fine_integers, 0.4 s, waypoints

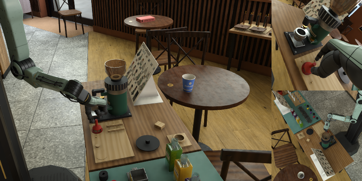R 401 -161 888, 0 0 -100, 84 54 0, 15, tips 20 33 149, 20 80 150, 8 52 90, -13 48 79. Base. Camera 327 -1311 1680, 21 85 -49, 97 -25 -1
40064,-16119,88802,-15036,-27539,-18,1450,1959,3261,14870,2033,8011,15003,788,5232,8999,-1323,4825,7929,0,0,0

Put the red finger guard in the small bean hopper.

40064,-16119,87802,-15059,-27558,3,1428,1945,3277,14870,1998,7942,14960,789,5286,9046,-1323,4825,7963,32,0,-15
